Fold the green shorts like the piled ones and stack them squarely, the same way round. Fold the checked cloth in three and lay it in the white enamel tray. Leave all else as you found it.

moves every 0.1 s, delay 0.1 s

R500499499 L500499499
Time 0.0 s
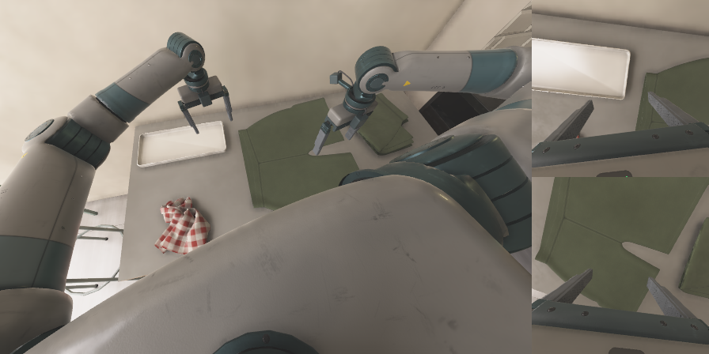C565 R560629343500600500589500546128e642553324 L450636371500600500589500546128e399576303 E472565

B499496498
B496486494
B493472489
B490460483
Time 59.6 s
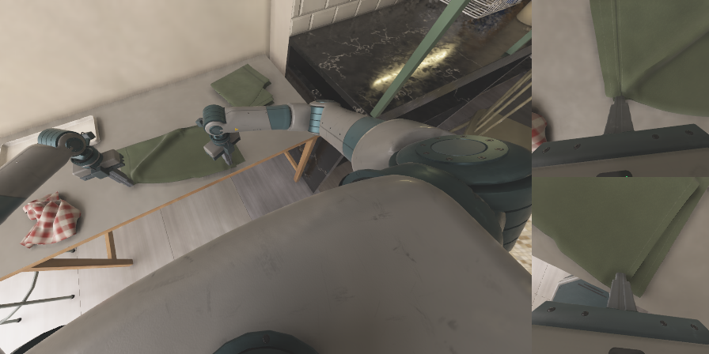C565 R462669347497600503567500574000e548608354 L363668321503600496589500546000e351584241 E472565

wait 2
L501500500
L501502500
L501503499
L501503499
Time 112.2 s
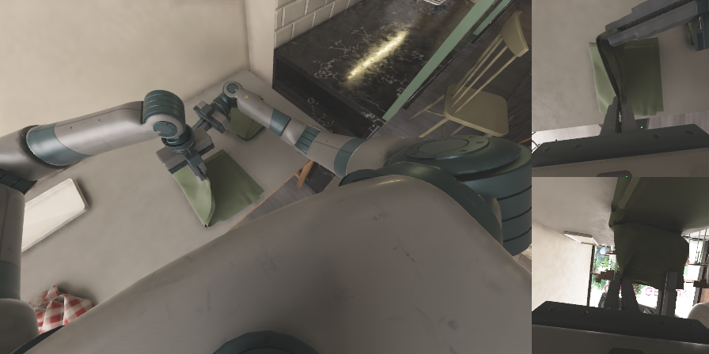C565 R430627338436517425576498435005e543623340 L451633314496600497575505566006e374571286 E472565

R520523517501502500500 L520523516498500503500
R520523516501502500500 L520523516498500503500
R520523516501503500500 L520523516498500503500
R520523516501503499500 L520522515497500503500
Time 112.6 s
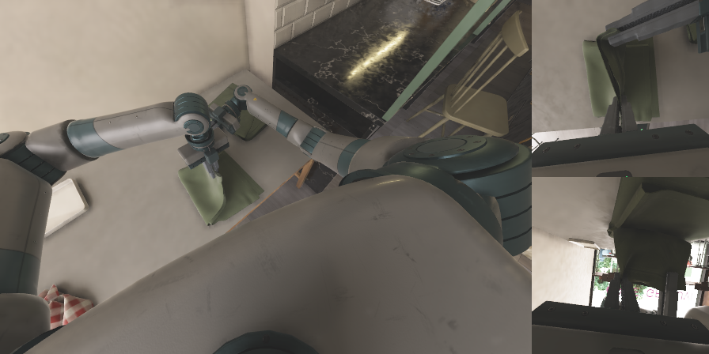C565 R437635344434518427574498433005e547624339 L457641320493599493575510566006e384574293 E472565

R520523517502503499500 L520522515497500503500
R521522517 L520522516498500503500
R521522517502502499500 L521522516498500503500
R520522517502502499500 L520522516498500503500
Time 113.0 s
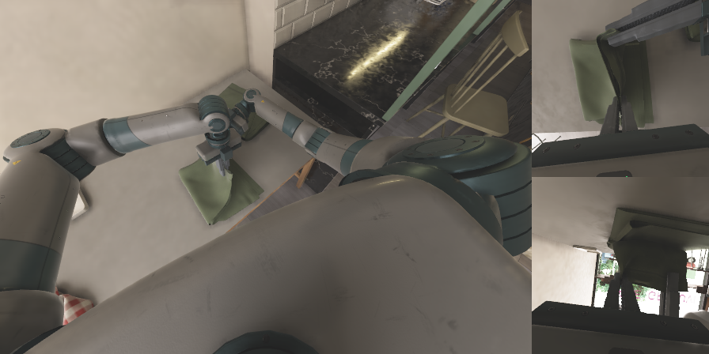C565 R443642349432519429572498431005e551625339 L463649325489599490574515565006e393578298 E472565

R518519515502502499500 L518519514498500503500
R516516513502502499500 L516516512
R512512510 L512512509499500502500
R508509507 L509508506
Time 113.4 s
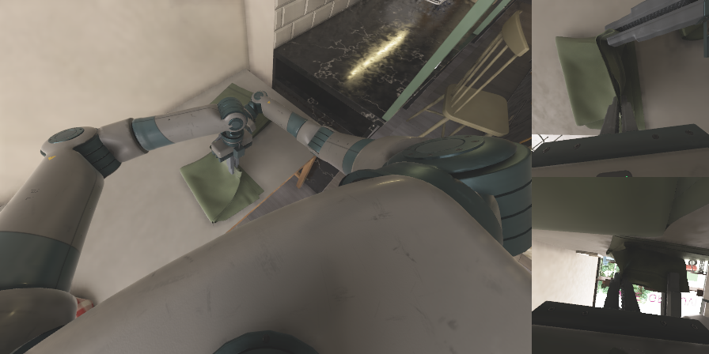C565 R450649355431521430571499430005e554624339 L470656330485598487574520565006e403582302 E472565

R504504503501501499500 L505504503
R502501501
hold
hold
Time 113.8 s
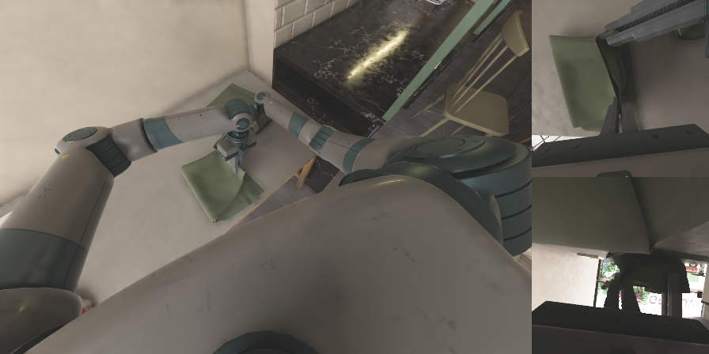C565 R452652357431522431570499429005e554624340 L472658332484598486573521565006e407583303 E472565

hold
R499500501501501500500 L501499502500501500500
R498501503501502500500 L501500505500502500500
R497501504500503500500 L502500508500503500500
R497501504500503500500 L502500508500504500500
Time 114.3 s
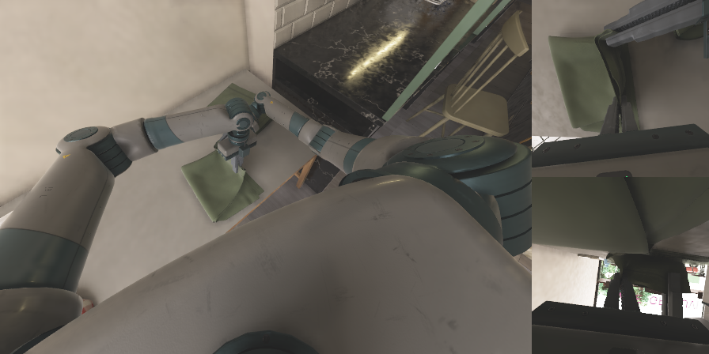C565 R452652358430522432570499428005e554624340 L472659334484598486574521564006e408583304 E472565

R497501504500503500500 L502500508500504500500
R497501504 L502500508500504500500
R497501504501503500500 L503500508501504500500
R497501504 L503500508501504500500
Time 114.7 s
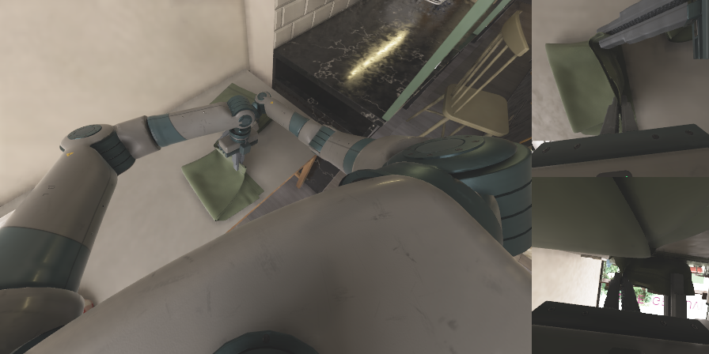C565 R451653359429522433568499427005e554624340 L473659336484598487577521561006e410582305 E472565

L502500505
R499500501500502500500
hold
hold
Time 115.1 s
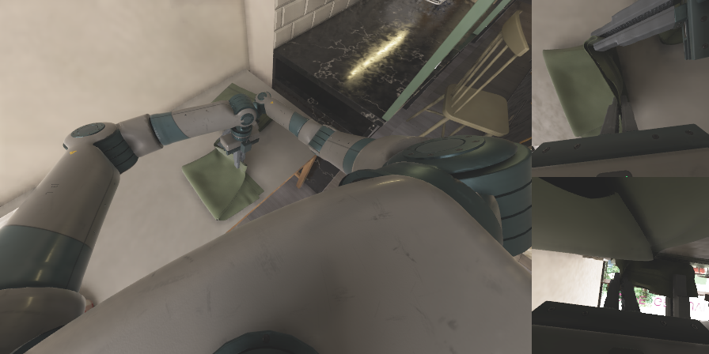C565 R451653360428522435567499426005e554624340 L473659339483598488579521558006e411582306 E472565

hold
R499499499501501500520 L500498499500500500532
hold
R499499499 L500499499
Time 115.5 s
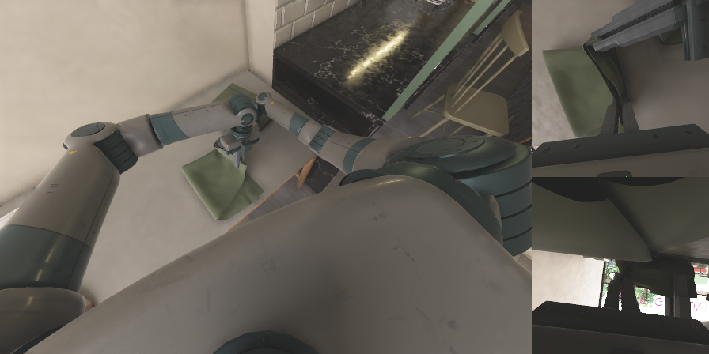C565 R451654360427522435566499425013e554624340 L473659339483598488579521558023e411582306 E472565

R499499499500500500500
R500499499500500500516 L500499499500500500532
L501499500
R501498500 L503498501500500500504
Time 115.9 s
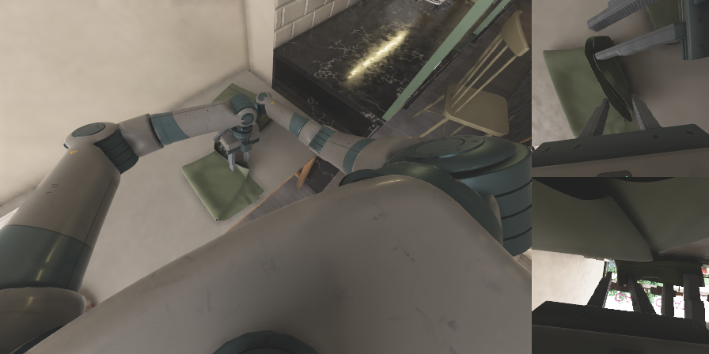C565 R451654360427522436566499425041e554624340 L474659339483598488579521558070e412582306 E472565

R506497505 L507495505
R513496512500500500504 L511491508
R522494521 L514485511e515488509
R529492527501499499500 L514479511
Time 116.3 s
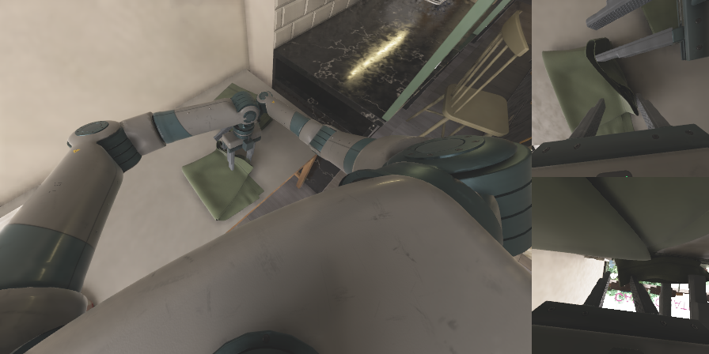C565 R452653362427522436566499425045e555623340 L476658340483598487579521558072e414581307 E472565

R534487530504497496500 L510473510502499498500
R535482529508496493505 L506468508504498495503
R535478528511495490500 L501465506505498493500
R532475525512493489504 L497464506505498492500
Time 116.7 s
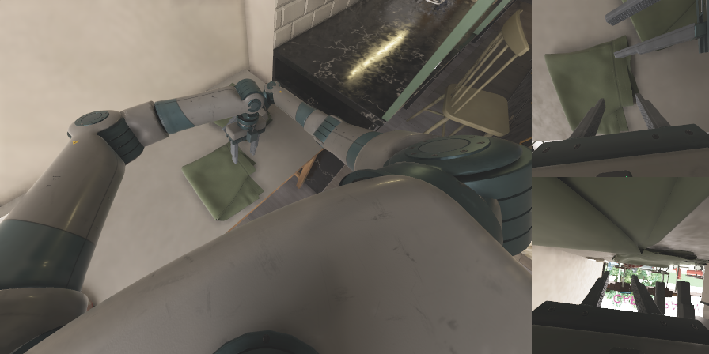C565 R462650372429527435568499426050e558617346 L479650344485598489578519559074e416576309 E472565

R527477519513491490500 L494470504505498493500
R522480512513489491503 L490477502505498494500
R518485504514487491500 L484484498505498494500
R517487499514485491503 L477487495505498495500
